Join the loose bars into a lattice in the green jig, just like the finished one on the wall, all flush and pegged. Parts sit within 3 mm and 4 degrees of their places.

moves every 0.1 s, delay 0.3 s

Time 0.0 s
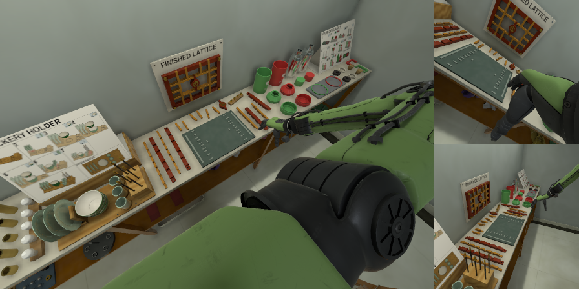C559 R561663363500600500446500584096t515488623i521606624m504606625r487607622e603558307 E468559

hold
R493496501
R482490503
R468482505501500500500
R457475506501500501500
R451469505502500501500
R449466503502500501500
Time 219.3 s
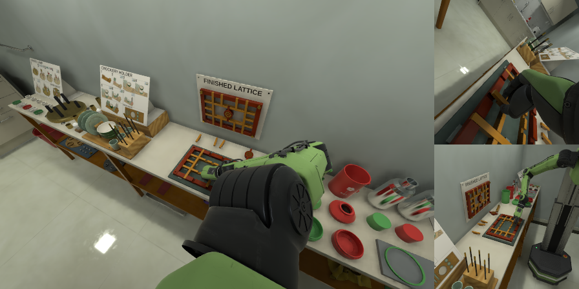C548 R489684357506596526406496534007t515536624i523558625m506557625r490537563e566594323 E435548

R499512500e500513502
R499506500e500506501
R500502500e500502500
Re500501499
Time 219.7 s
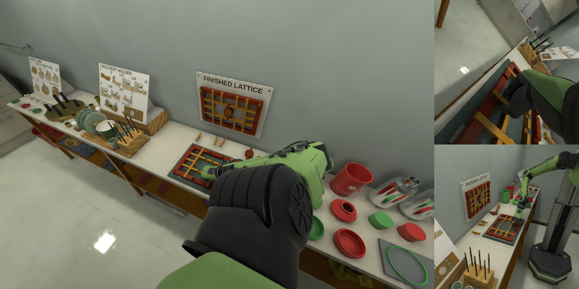C548 R489684357506596526406496534007t515536624i523558625m506557625r490537563e566593323 E435548

hold
hold
R501500501
R502499502
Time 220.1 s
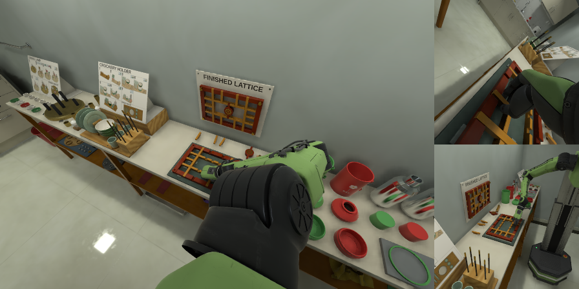C548 R489684357506596526406496534007t515536624i523558625m506557625r490537563e566594323 E435548

R502500501
R501500499
R500501497
R499501497
R499500499
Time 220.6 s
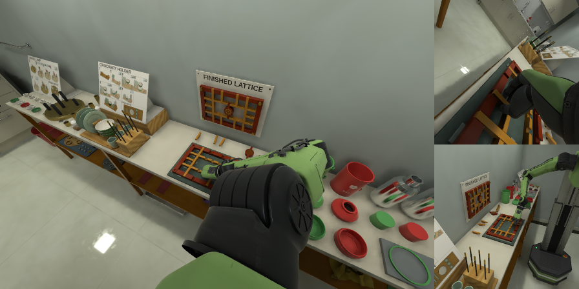C548 R489684357506597525406496534007t515536624i523558625m506557625r490537563e566593323 E435548

R499500501
R500500502
R501500501
R501500500
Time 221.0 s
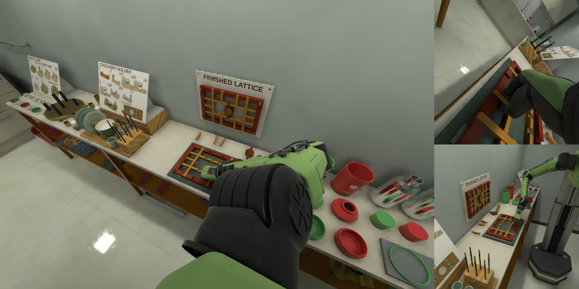C548 R489684357506596526406497534007t515536624i523559625m506557625r490537563e566594323 E435548

R500501498
hold
hold
R500500500
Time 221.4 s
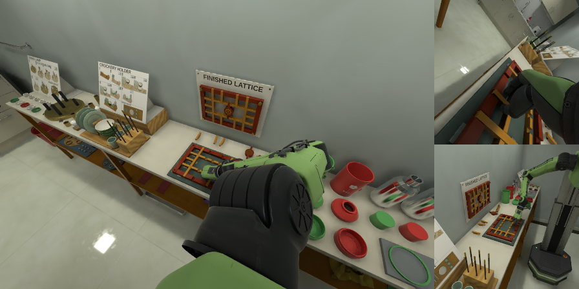C548 R489684357506596526406496534007t515536624i523559625m506557625r490537563e566594323 E435548

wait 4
R500501500
R500503500
R500504500500500500500e500504499
hold
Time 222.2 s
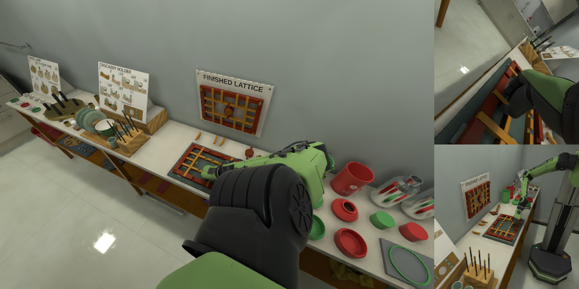C548 R489685357506596526406496534007t515536624i523559625m506557625r490537563e566594322 E435548

R500501500
hold
hold
Rt501517494r500498502
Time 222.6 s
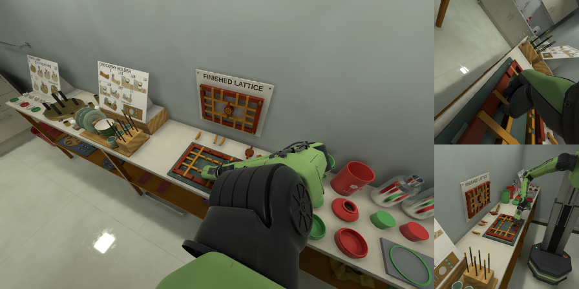C548 R489685357505596526406496534007t515536624i523559625m506557625r490537563e566594322 E435548

Rt501508497i499496498m500496498r500499501
Rt500499500i500501500m500501500r500501499
Rt500498500i500502500m500502500
Rt500497500i500503500m500503500r500501499
Rt500497500i500504500m500503500
Rt500492500i500509500m500509500r500501501
Rt500484500i500518500m500516500r500502502
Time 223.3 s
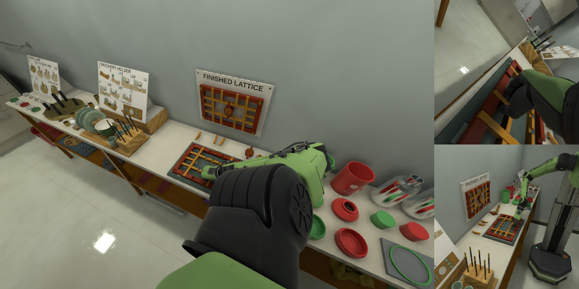C548 R489685357505596526406496534010t515534624i523560625m506559625r490537563e566594322 E435548

Rt500477500i500525499m500522500r500502503
Rt500481500i501528498m500518500r500502502
Ri501522497
Ri502514498r500501501
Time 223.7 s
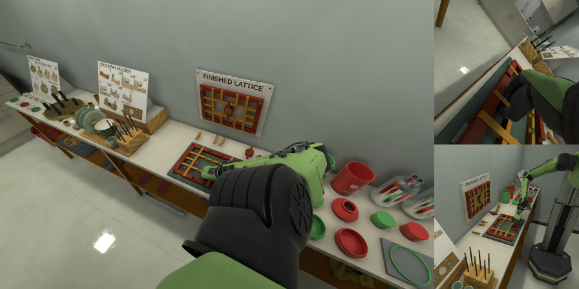C548 R489685357505596526406496534028t515526624i523569625m506569625r490538563e566595322 E435548

Rt500495500i502506499
Rt500495500i502501500
Rt500494500i502498501
Rt500493500i502495501
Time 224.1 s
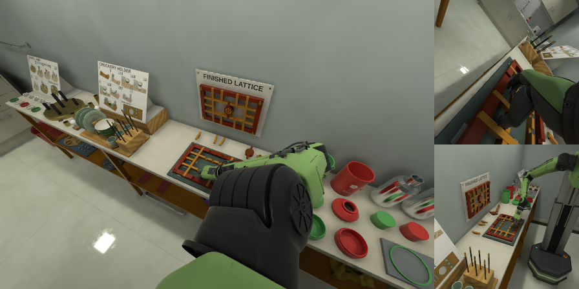C548 R489685357505596526406496534066t515510624i522597623m506586625r490540566e566595322 E435548

Ri503494502
R501496498t500493500i503493502
R502489498499500498500i503493502
R502482499498500497500t500494500i502493501
R501479499498500497500i501495500
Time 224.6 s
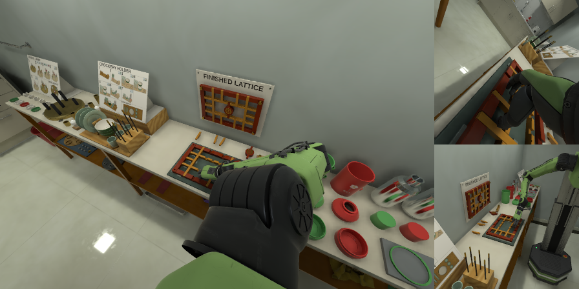C548 R489685357505596526406496534067t515508624i523595624m506587625r490540566e566595322 E435548

R502484507498499497500t500499500i499498500
R507494520499497498500t500503500i498500500
R514501537499495499500t500504500
R522501550498494499500
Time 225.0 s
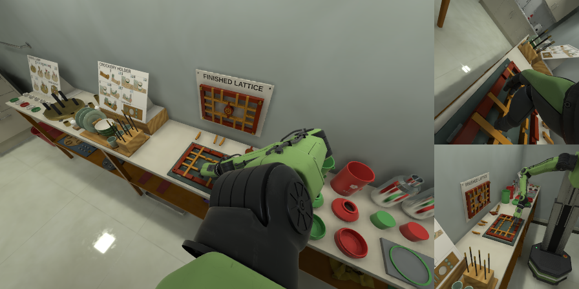C548 R489679357509597524406500535069t515503624i526586626m506587625r490540566e565585330 E435548

R530500555498493499500
R538500552499494499500
R545500546499495500500
R551498540500496500500
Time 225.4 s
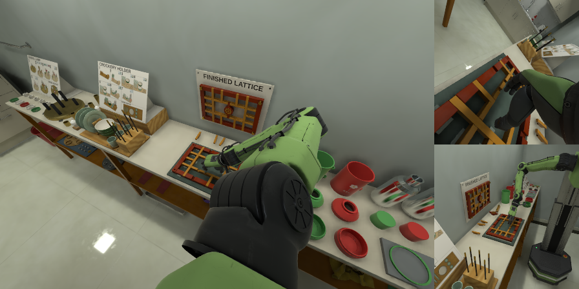C548 R495677371509597522404502529066t515506624i524586626m506587625r490540566e559574339 E435548

R556497534501497500500
R558495529502497501500
R559492526503498501500
R559488523504499501500
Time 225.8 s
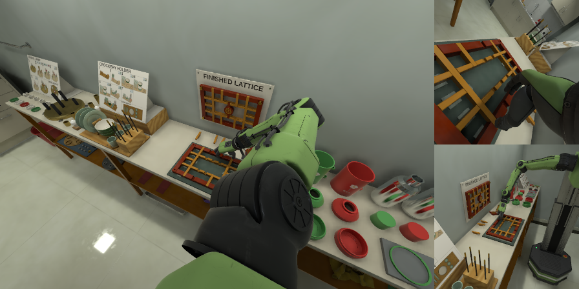C548 R513677391508597522402503521065t515506624i524586626m506587625r490540566e558571341 E435548

R548488517504499500500
R531491510503499500500
R516495505502500500500
R508498503
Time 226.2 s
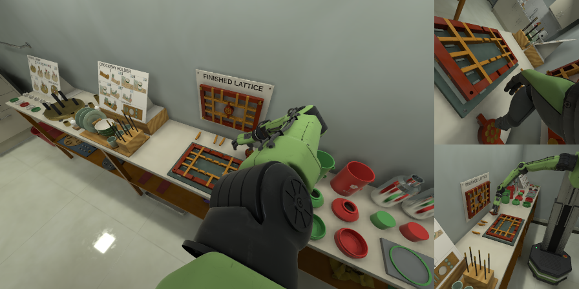C548 R537674403505597525402501518065t515506624i524586626m506587625r490540566e560576338 E435548

R504499501
hold
R500500500
hold
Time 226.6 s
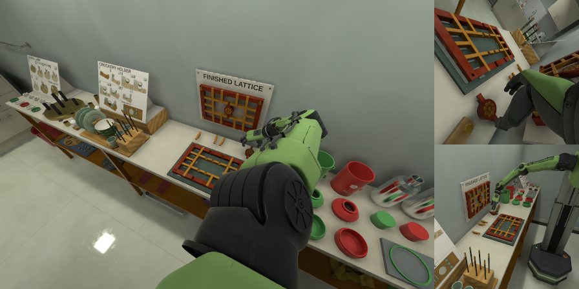C548 R547671406505596528402500517065t515506624i524586626m506587625r490540566e561578337 E435548

hold
hold
R500502500
R500509500e500509500
R500518500e500518500
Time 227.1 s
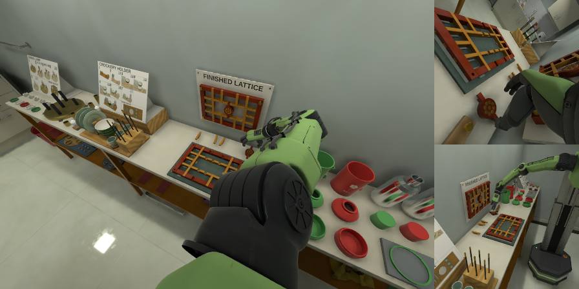C548 R547671406505596528402500517065t515506624i524586626m506587625r490540566e561578337 E435548

R500525500e500524499
R500528501e501526498
R500527501e501525498
R500524501e500524500
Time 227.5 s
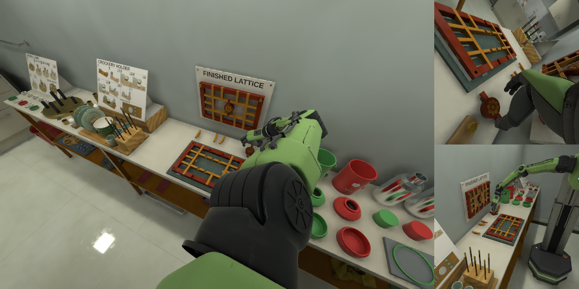C548 R547671406505596528402500517065t515506624i524586626m506587625r490540566e561576337 E435548

R500518501e499520502
R500510501
hold
hold
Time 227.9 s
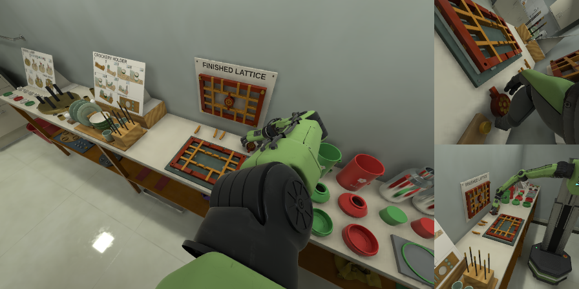C548 R547671406505596529402500518065t515506624i524586626m506587625r490540566e561577337 E435548

hold
hold
Rt500502500i500499500m500498500
Rt500505500i500496500m500495500
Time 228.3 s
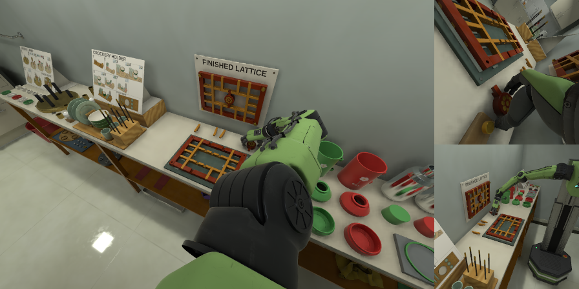C548 R547671406505596528402500518065t515506624i524586626m506587625r490540566e561578337 E435548

hold
Rt500505500i500496500m500495500
Rt500504500i500495500m500495500
Rt500504500m500495500
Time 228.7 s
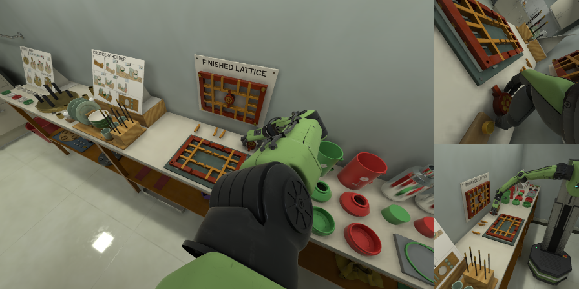C548 R547671406505596528402500518059t515509624i524584626m506583625r490540566e561578337 E435548

Rt500504500i500495500m500495500
Rt500504500i500495500m500495500
Rt500499500i500494500m500501500
Rt500503500i500499500m500499500
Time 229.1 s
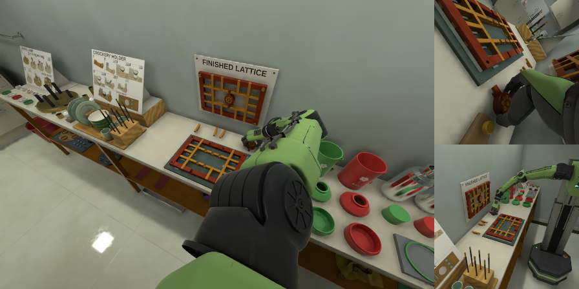C548 R547671406505596528402500518049t515514624i524579626m506578625r490540566e561578337 E435548

Rt501512499i500496499m500496499r500500498
Rt501520497i499493498m500491498r500500497
Rt501521496i499490498m500490497r500500497
Rt501521496i499489498m500489497r500500497
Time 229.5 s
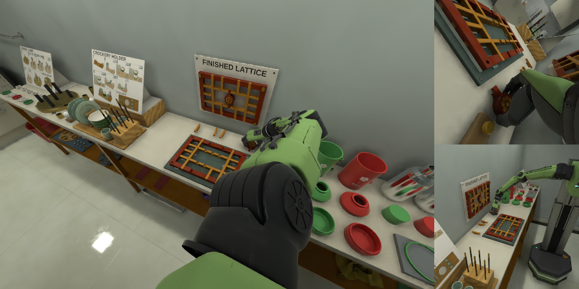C548 R547671406505596528402500518048t515513625i524576626m506577625r490540566e561578337 E435548

Rr500500497
Rr500500497
Rt502521496r500500497
Rr500498501
hold
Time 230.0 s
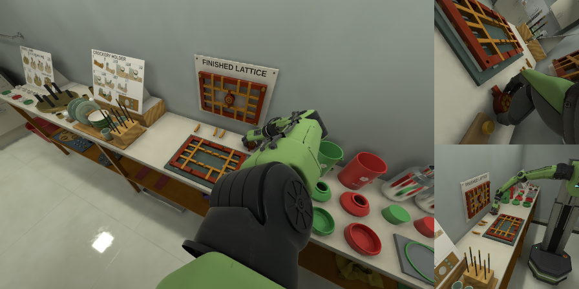C548 R547671406505596528402500518045t515516624i524576625m506576625r490540562e561578337 E435548

hold
Rr500498502
hold
hold
Rr500498502
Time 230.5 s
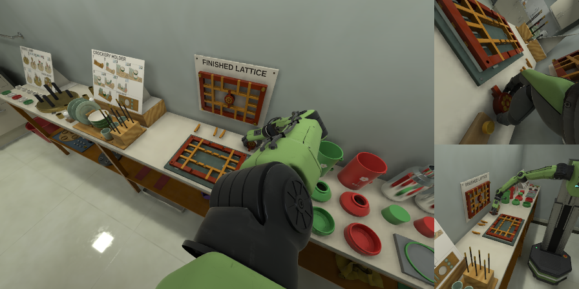C548 R547671406505596528402500518045t515516624i524576625m506576625r490537562e561578337 E435548

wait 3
R500498500
R500492500e500493500
R500484500e500484500
R500477499e500478501
R500475499e500476500
R500478499e500478499
